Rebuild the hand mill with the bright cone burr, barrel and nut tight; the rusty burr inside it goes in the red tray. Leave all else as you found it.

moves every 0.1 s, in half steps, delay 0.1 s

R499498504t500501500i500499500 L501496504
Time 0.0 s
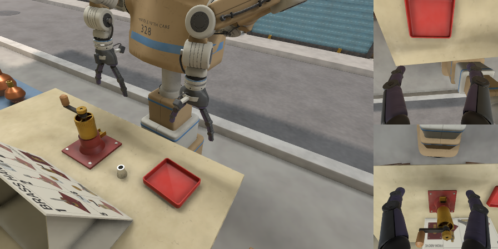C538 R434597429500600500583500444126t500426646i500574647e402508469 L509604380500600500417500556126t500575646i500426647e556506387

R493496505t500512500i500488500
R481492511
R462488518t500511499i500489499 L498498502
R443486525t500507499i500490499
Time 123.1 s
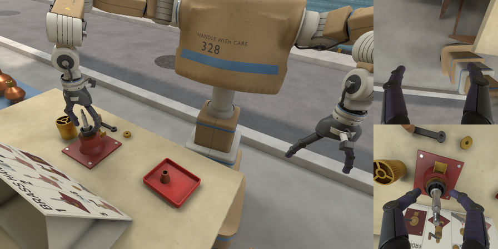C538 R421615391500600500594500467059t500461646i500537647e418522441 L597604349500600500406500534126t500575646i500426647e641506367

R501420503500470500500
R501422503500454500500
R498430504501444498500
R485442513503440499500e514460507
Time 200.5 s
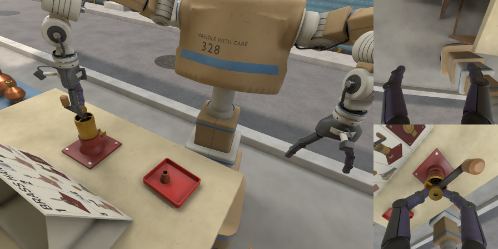C538 R421598391500600500475500597022t500480646i500519646e421509442 L597604349500600500406500534126t500575646i500426647e642506367

R501496503500548500500t500530485i500459476
R501496503497592501500t500528486i500461477
R503496504497612501500i500461478
R501496503500616500500t500527487i500462479
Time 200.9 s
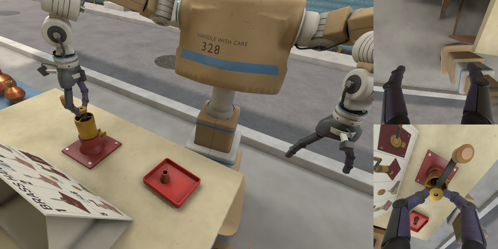C538 R421598391500600499518501598022t500481645i500519646e420511443 L597604349500600500406500534126t500575646i500426647e642506367

R502496501501620498500
R502496501500618500500e504502493
R502496501500620500500
R502496501500622500500e503502495
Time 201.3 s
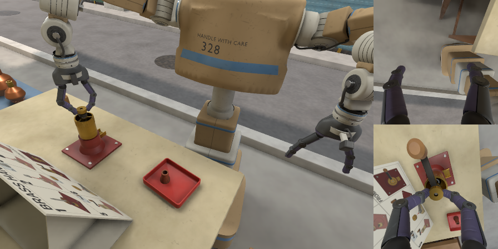C538 R421598391500600500586500552022t500481645i500520646e419514443 L597604349500600500406500534126t500575646i500426647e642506367

R502496501500622500500e504496495
R502496501500618500500
R500496500500618500500e505494494
R500496500500620500500
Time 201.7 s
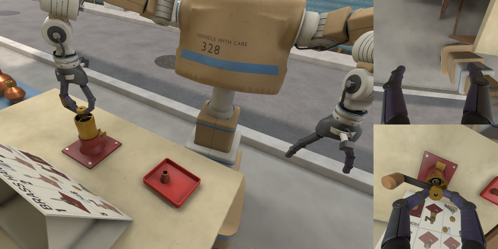C538 R421598391500600500595500469022t500481645i500520646e419514443 L597604349500600500406500534126t500575646i500426647e642506367

R500496500499620502500e503500495
R500496500499620502500e503500495
R500496500500618500500
R500496500500616500500e504496495
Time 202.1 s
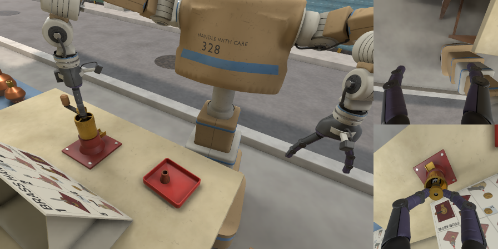C538 R421598391500600500537500407022t500481645i500519646e419513443 L598604349500600500406500534126t500575646i500426647e641506367

R499496502500604500500
R499496502500592500500t500526488i500463480
R497496501498568499500
R500496500499546502500e502500496
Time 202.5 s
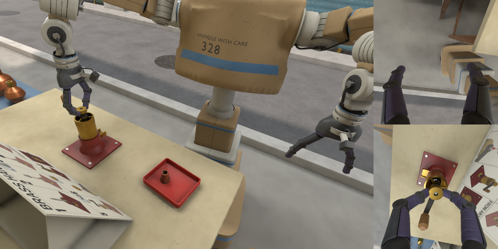C538 R421598391500600500468500405022t500481645i500519646e419514443 L597604349500600500406500534126t500575646i500426647e642506367

R502496501499522502500
R502496501500508500500i500464481
hold
hold
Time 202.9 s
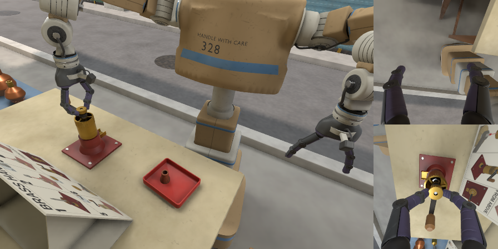C538 R421598391500600500456500410022t500481646i500519646e419514443 L597604349500600500406500534126t500575646i500426647e641506367

R502496501500520500500
R502496501500536500500
R502496501500540500500e504496495
R502496501500534500500
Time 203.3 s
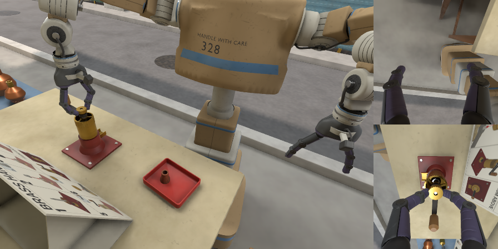C538 R421598391500600500443500418022t500480646i500519646e419515443 L597604349500600500406500534126t500575646i500426647e641506367

R503496499500522500500e506492496
Rt500525488i500466482
Ri500467483
R506496496t500524489i500468483
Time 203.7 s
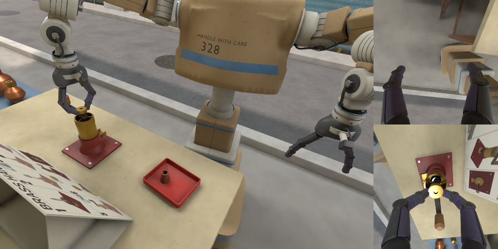C538 R420598392500600501433500426021t500481645i500518646e420513443 L597603349500600500406500534126t500575646i500426647e641507367

Rt500519493i500475489
Rt500506498i500491497
Rt500499500i500501500
R506494496t500497500i500503500
Rt500496500i500505500
R504488500t500484499i500518500
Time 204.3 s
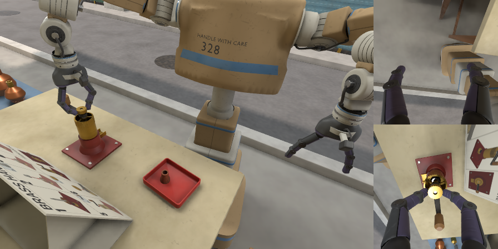C538 R421598391500600500433500426028t500476646i500521646e420513443 L597604349500600500406500534126t500575646i500426647e641507367

R503480504t500481499i500518500
R502470505t500487499i500513500
R502462505t500496500
R502454505t500501501e512470503
